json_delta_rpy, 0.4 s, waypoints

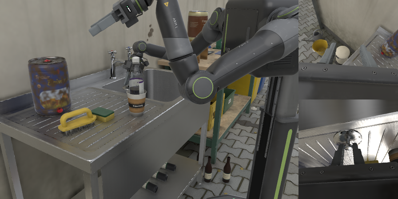R 521 -413 349, 37 28 -88, -62 79 -1, 19. L 684 167 690, 84 -11 -53, -9 -99 6, 55. Camera 695 904 756, -20 -91 -35, -98 21 0

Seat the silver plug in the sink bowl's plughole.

{"right": {"position": {"x": -76.4, "y": -104.4, "z": -69.4}, "rotation": {"roll": -0.4, "pitch": 0.8, "yaw": -18.9}, "grip": 0.12}, "left": {"position": {"x": 0.2, "y": 0.1, "z": -0.2}, "rotation": {"roll": -0.1, "pitch": 0.0, "yaw": 0.0}}}
